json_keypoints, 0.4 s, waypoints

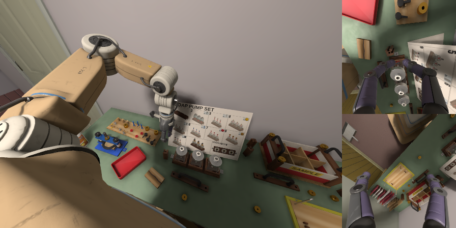R 282 -315 356, 0 0 -100, 50 87 0, 126, tips 0 -74 146, 0 74 147. L 356 277 150, 1 0 -100, 98 21 1, 16, tips 0 17 146, 0 -16 146. Base. Head 38 42. Camera 90 50 622, 59 45 -67, 61 -79 0
{"right": {"points": [282.5, -315.2, 475.6, 245.9, -378.6, 355.7, 319.0, -252.1, 355.5], "thumb": [0.0, -74.4, 146.1], "index": [0.0, 73.7, 146.7]}, "left": {"points": [355.3, 276.7, 269.8, 373.5, 280.4, 149.9, 338.4, 272.9, 149.7], "thumb": [0.0, 16.8, 146.2], "index": [0.0, -15.7, 146.1]}, "base": [0.0, 0.0, 0.000], "head": [0.656, 0.734]}

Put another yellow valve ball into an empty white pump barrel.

{"right": {"points": [282.4, -314.3, 475.9, 246.1, -378.1, 356.1, 318.3, -251.2, 355.6], "index": [0.0, 73.6, 146.8]}, "left": {"points": [332.9, 374.7, 248.1, 347.6, 385.5, 128.1, 318.7, 364.0, 128.1], "thumb": [0.0, 16.2, 146.3], "index": [0.0, -15.4, 146.1]}, "base": [0.1, 0.4, 0.000]}
